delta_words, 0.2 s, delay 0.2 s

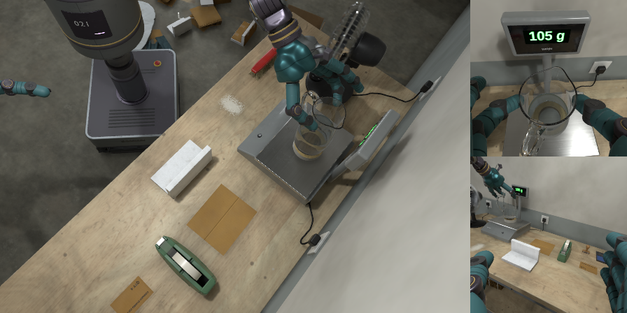R -548 799 400, 93 16 -33, -31 -16 -94, 202, tips 0 -119 232, 37 116 235, 0 116 235, -37 116 235. L 310 823 476, 55 63 -54, -70 0 -72, 90, tips 0 59 232, 37 -124 232, 0 -59 234, -37 -124 232. Camera 1166, 5 93 37, 100 -6 0

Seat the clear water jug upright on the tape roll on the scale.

R left 1 tipaway 0 L left 2 down 17 away 2 tipaway 0 close 15t500472494i500500500m500542490r500500500
